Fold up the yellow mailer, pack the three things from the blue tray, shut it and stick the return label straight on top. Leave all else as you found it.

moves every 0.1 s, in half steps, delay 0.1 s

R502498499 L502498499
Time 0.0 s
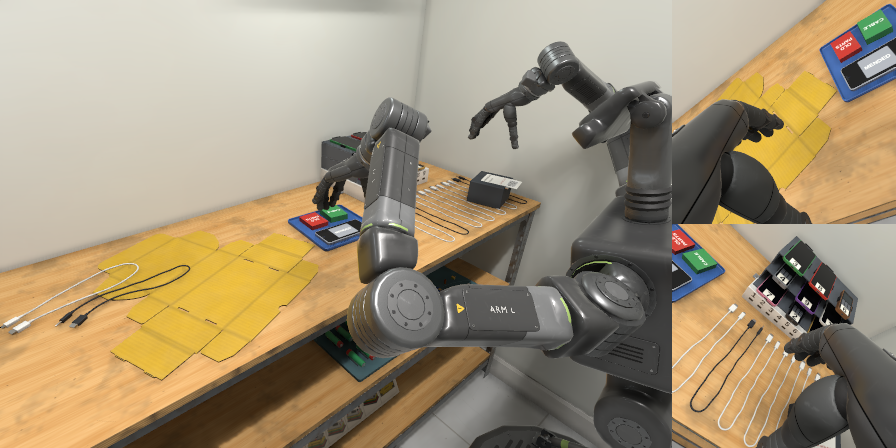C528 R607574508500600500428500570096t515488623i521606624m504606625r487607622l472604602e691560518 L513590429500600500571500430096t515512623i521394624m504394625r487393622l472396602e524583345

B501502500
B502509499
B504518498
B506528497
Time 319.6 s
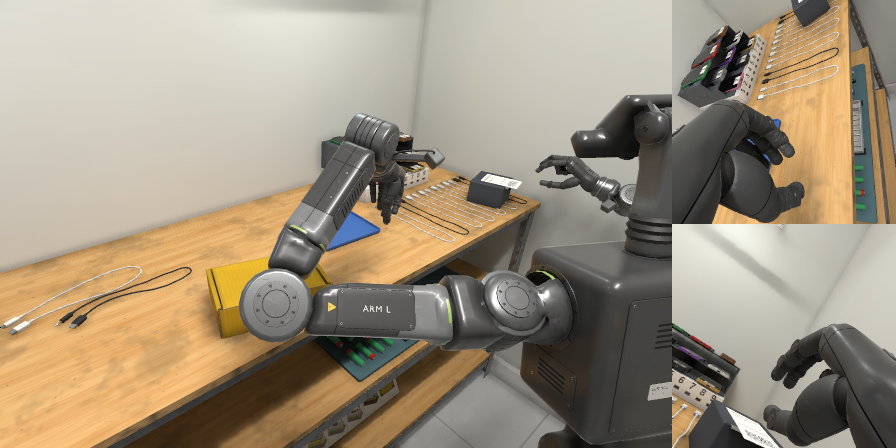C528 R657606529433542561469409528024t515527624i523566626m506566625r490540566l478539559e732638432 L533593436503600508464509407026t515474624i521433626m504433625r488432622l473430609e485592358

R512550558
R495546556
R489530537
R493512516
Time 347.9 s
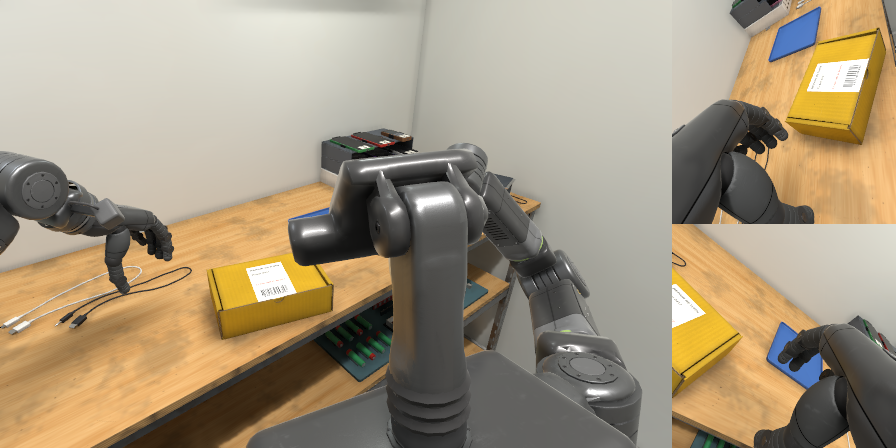C528 R526596422484597520439474575070t515504624i524589625m507589625r490540566l479539559e606609400 L431593380503600509463509408070t515496624i521411625m504411625r488410622l473409609e395579288

done
